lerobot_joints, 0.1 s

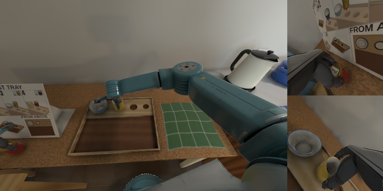R joints 92 7 -102 80 -134 71 -91, 583 16 82, 0 0 -100, 100 -5 0, 83, tips 15 -2 124, 21 96 125, 4 95 125. L joints 90 79 -106 99 42 -62 95, 482 539 58, 0 0 -100, -59 -81 0, 42, tips 15 -17 124, 21 -74 125, 4 -74 125. Torso joints 257. Base. Head -18 47. Camera 165 -24 551, 65 -21 -73, -30 -95 0
{"right_j1.pos": 91.6, "right_j2.pos": 6.7, "right_j3.pos": -101.8, "right_j4.pos": 80.0, "right_j5.pos": -134.3, "right_j6.pos": 71.3, "right_j7.pos": -91.3, "right_grip.pos": 86, "right_thumb_x.pos": 15.0, "right_thumb_y.pos": -2.3, "right_thumb_z.pos": 124.3, "right_index_x.pos": 21.1, "right_index_y.pos": 95.5, "right_index_z.pos": 125.4, "right_middle_x.pos": 4.2, "right_middle_y.pos": 95.4, "right_middle_z.pos": 125.0, "left_j1.pos": 89.8, "left_j2.pos": 78.9, "left_j3.pos": -105.9, "left_j4.pos": 99.1, "left_j5.pos": 42.1, "left_j6.pos": -61.8, "left_j7.pos": 95.2, "left_grip.pos": 44, "left_thumb_x.pos": 15.2, "left_thumb_y.pos": -16.6, "left_thumb_z.pos": 124.3, "left_index_x.pos": 20.7, "left_index_y.pos": -73.6, "left_index_z.pos": 125.3, "left_middle_x.pos": 3.5, "left_middle_y.pos": -73.6, "left_middle_z.pos": 124.8, "t1.pos": 257.3, "forward.pos": 0.0, "left.pos": 0.0, "turn_left.pos": 0.0, "pan.pos": -17.6, "tilt.pos": 47.1}

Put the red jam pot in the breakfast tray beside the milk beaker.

{"right_j1.pos": 92.7, "right_j2.pos": 7.0, "right_j3.pos": -101.1, "right_j4.pos": 80.8, "right_j5.pos": -133.4, "right_j6.pos": 72.2, "right_j7.pos": -91.7, "right_grip.pos": 86, "right_thumb_x.pos": 14.9, "right_thumb_y.pos": -2.3, "right_thumb_z.pos": 124.3, "right_index_x.pos": 21.0, "right_index_y.pos": 95.8, "right_index_z.pos": 125.4, "right_middle_x.pos": 4.3, "right_middle_y.pos": 95.6, "right_middle_z.pos": 125.0, "left_j1.pos": 93.3, "left_j2.pos": 81.6, "left_j3.pos": -102.6, "left_j4.pos": 102.7, "left_j5.pos": 45.3, "left_j6.pos": -67.0, "left_j7.pos": 90.5, "left_grip.pos": 28, "left_thumb_x.pos": 16.2, "left_thumb_y.pos": -36.6, "left_thumb_z.pos": 120.2, "left_index_x.pos": 20.2, "left_index_y.pos": -61.5, "left_index_z.pos": 123.0, "left_middle_x.pos": 4.0, "left_middle_y.pos": -66.7, "left_middle_z.pos": 122.9, "t1.pos": 257.5, "forward.pos": 0.1, "left.pos": 0.2, "turn_left.pos": 0.0, "pan.pos": -17.5, "tilt.pos": 47.1}
